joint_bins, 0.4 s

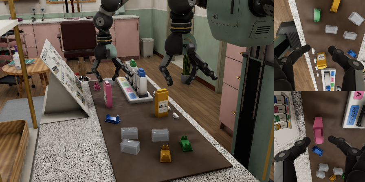R joints 107 4 -123 67 -66 28 -30, 631 -50 899, 0 1 -100, -100 -8 0, 38, tips 0 -29 145, 23 102 129, 0 27 146, -23 100 132. L joints 134 49 -131 121 -72 21 -35, 453 280 975, -1 0 -100, 98 -18 -1, 38, tips 0 29 145, 23 -102 130, 0 -27 147, -23 -100 132. Torso joints 686. Base. Camera 765 953 1231, -24 -90 -37, -96 26 -3

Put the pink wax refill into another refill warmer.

120 127 126 125 133 123 128 63 128 132 128 128 128 128 128 124 128 128 128 128 128 128 128 128 128 128 128 76 128 128 128 128 128 128 128 128 128 128 128 128 128 128 128 128
